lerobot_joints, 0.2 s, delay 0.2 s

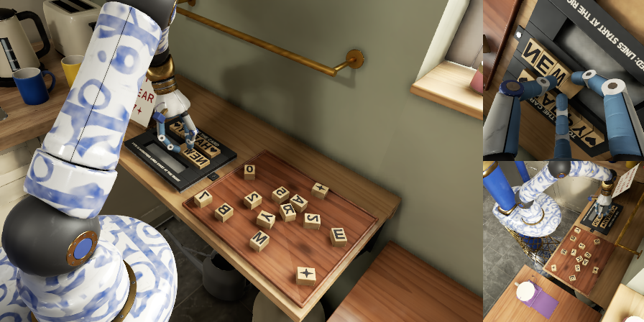R joints -16 42 33 96 -40 67 -30, 448 231 43, 4 -33 -94, -11 94 -33, 26, tips 0 -18 144, 21 9 146, -20 9 146. Torso joints 583. Base. Camera 20 -359 605, 57 51 -65, 69 -72 4
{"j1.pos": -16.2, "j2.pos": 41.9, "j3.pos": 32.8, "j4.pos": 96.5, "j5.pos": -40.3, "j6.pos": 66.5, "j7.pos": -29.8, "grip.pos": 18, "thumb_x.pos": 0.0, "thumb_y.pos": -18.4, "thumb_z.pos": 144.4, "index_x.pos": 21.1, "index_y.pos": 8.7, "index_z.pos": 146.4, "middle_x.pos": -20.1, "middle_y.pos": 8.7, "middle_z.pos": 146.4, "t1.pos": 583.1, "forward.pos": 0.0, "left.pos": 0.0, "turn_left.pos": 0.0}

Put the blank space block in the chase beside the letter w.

{"j1.pos": -15.8, "j2.pos": 41.3, "j3.pos": 32.9, "j4.pos": 96.6, "j5.pos": -40.0, "j6.pos": 66.8, "j7.pos": -30.3, "grip.pos": 29, "thumb_x.pos": 0.0, "thumb_y.pos": -29.1, "thumb_z.pos": 146.5, "index_x.pos": 25.4, "index_y.pos": 14.8, "index_z.pos": 146.3, "middle_x.pos": -25.4, "middle_y.pos": 15.0, "middle_z.pos": 146.3, "t1.pos": 583.1, "forward.pos": 0.0, "left.pos": 0.0, "turn_left.pos": 0.0}
